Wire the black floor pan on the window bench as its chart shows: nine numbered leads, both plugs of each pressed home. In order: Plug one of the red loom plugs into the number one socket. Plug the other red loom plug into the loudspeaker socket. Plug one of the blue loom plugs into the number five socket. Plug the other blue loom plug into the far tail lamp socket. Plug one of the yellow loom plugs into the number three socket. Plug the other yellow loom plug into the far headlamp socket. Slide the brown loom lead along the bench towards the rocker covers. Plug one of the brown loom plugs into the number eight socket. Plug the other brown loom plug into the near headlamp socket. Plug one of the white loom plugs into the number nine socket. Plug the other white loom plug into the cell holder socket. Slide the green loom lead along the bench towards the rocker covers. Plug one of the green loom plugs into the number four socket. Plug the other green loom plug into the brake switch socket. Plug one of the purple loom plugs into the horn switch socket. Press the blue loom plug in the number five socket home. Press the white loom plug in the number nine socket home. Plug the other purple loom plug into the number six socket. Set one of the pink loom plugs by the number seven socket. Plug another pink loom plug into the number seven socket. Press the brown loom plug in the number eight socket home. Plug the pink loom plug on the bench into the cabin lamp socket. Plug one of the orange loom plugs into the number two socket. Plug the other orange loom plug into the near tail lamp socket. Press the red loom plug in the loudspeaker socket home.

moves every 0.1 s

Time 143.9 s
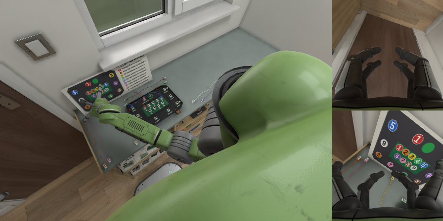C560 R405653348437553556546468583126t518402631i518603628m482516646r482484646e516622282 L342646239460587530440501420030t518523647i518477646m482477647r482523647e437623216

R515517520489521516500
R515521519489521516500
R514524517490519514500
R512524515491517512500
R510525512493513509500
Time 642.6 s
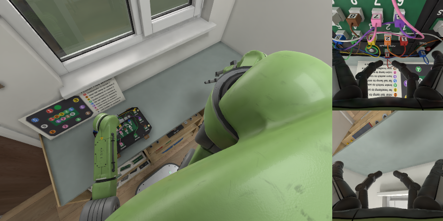C560 R579644387493587549401500486126t518402631i518604628m482521646r482478647e544609293 L419680332471587540419500441126t518598631i518396628m482481646r482519646e450629230

hold
hold
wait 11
L500492498
L500483498
L500470498
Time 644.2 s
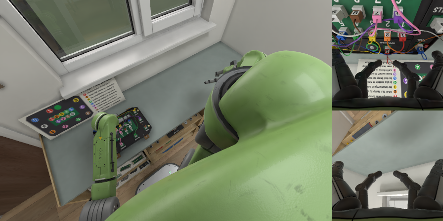C560 R579644387493587549401500486126t518402631i518604628m482521646r482478647e544609293 L419676331471587540419500441126t518598631i518396628m482479647r482521647e450628230

L502461497
L507458491500500501500
L515463482501500501500
L524475471501500502500
L532488463502500502500
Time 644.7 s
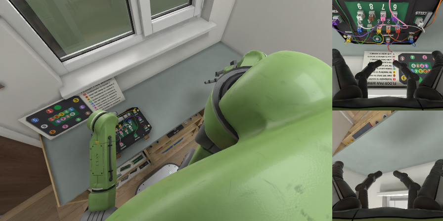C560 R579644387493587549401500486126t518402631i518604628m482521646r482478647e544609293 L427659323469585542419499441126t518598631i518396628m482479647r482521647e452625224

L539499458503500503500
L541506457505500504500
L537510465506500505500
L530511475507500504500
L521509487507500503500
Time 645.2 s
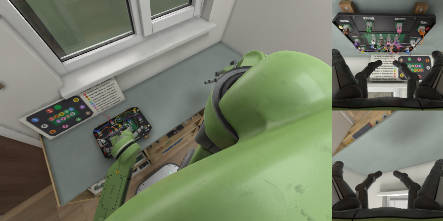C560 R579644387493587549401500486126t518402631i518604628m482521646r482478647e543609294 L445662307463578550419499441126t518598631i518396628m482479647r482521647e450625203

L512507495506500502500
L505504499
hold
hold
hold
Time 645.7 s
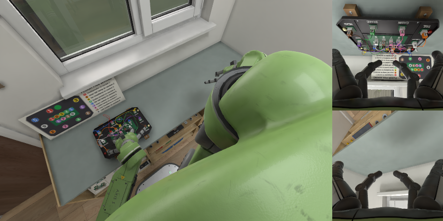C560 R579644387493587549401500486126t518402631i518604628m482521646r482478647e543609294 L447663307461576553419500441126t518598631i518396628m482479647r482521647e448626200

hold
hold
hold
hold
hold
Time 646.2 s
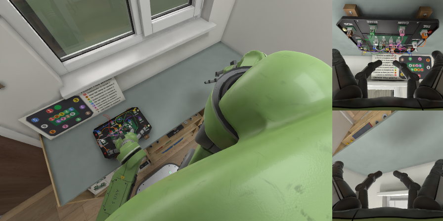C560 R579644387493587549401500486126t518402631i518604628m482521646r482478647e543609294 L447663307462576553419500441126t518598631i518396628m482479647r482521647e448626200

done
